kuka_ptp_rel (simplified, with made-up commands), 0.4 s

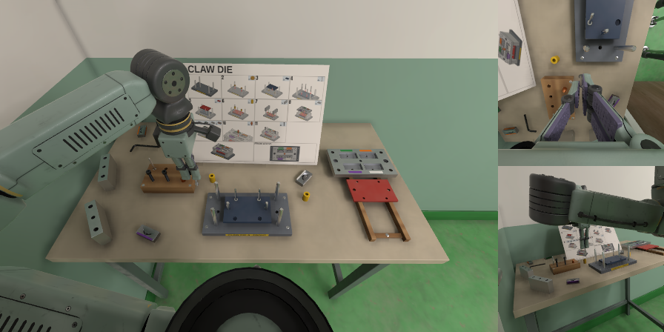R joints -86 101 73 124 71 97 50, 576 144 128, 1 0 -100, -100 1 -1, 4. Torso joints 618. Base. Head 0 49. Camera 234 0 545, 66 0 -76, 0 -100 0

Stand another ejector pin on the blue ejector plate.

PTP_REL {A1 0.81, A2 1.83, A3 -4.04, A4 12.48, A5 -5.33, A6 -3.03, A7 -14.18}
GRIP(0.0)
